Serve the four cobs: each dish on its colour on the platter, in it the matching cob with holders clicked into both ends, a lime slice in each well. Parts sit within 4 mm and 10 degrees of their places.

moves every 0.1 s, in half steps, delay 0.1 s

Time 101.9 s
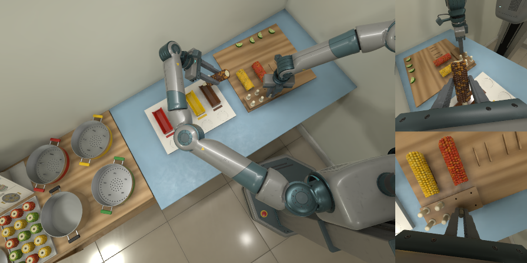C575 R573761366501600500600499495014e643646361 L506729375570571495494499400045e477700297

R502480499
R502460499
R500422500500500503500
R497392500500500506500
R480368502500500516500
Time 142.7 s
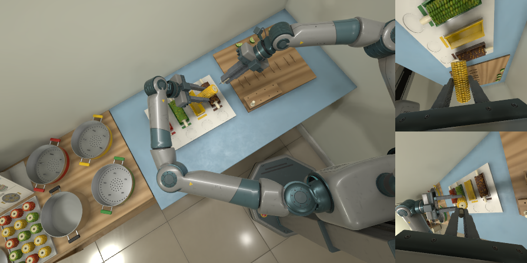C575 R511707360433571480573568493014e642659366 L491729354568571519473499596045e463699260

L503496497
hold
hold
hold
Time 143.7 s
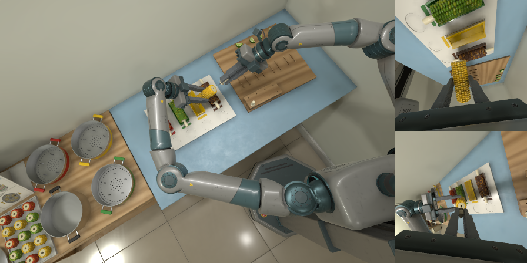C575 R510708359432571480573568494014e642660366 L491729354568571519473500596045e462699259

R470532487501502502500
R471530488
R474528488
R476524491
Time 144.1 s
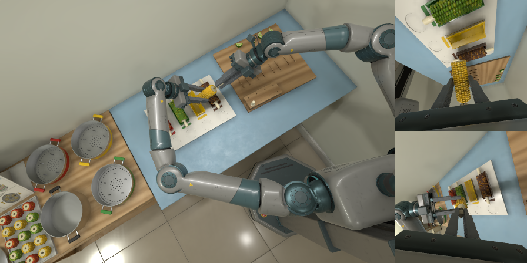C575 R505713357432571481573568493014e637662365 L491729354568571519473500596045e462699259

R478524490
R478524490
R481520490
R485516492
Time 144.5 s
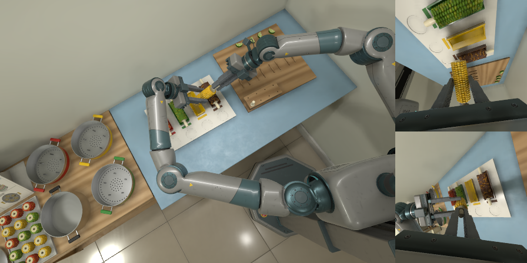C575 R501716357432571481573568493014e633665364 L490730354567572519472500596045e462699259

R492510494
R500502494
R507496496
R511490498
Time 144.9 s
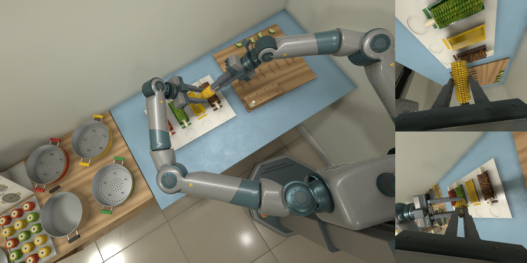C575 R501717357432571481573568493014e632666363 L490730354567572519472500596045e462699259

R513486499
hold
R509490498
hold
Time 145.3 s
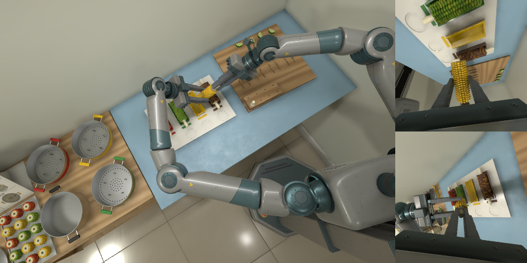C575 R502716357432571481573568493014e633665364 L491729354568571519473500596045e463699259

R507494499
hold
hold
R506494498500498500516
hold
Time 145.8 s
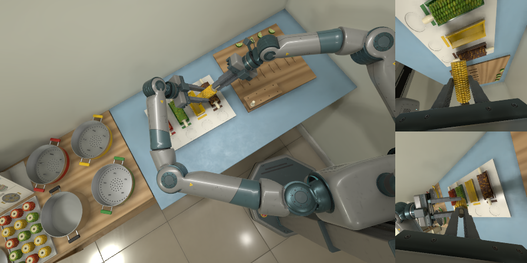C575 R502716357432571481573568493014e634664364 L491729354568571519473500596045e463699259

hold
hold
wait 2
R510490502
R522478504
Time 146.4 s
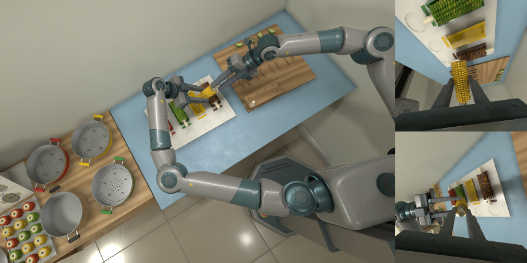C575 R502715357432571480573568494030e634665364 L491729354568571519473500596045e462699259

R540462510
R559446512
R571460512502500493500 L504496499507508502500
R573496505505500482500 L504496499521520506500
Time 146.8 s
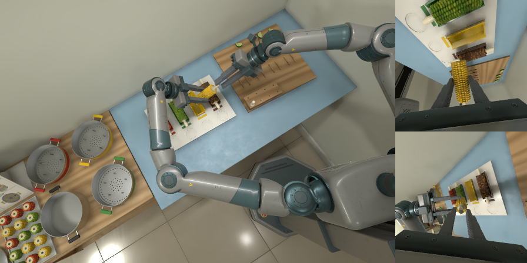C575 R507711358432571481573568494030e639661365 L491729354568571519473500596045e462699259

R577550497509500465500 L502496499540542513500
R584602493515500450500 L500496497564566518500
R597632489520498438500 L502498499579584524500
R611646488522498431500 L504496499589592526500
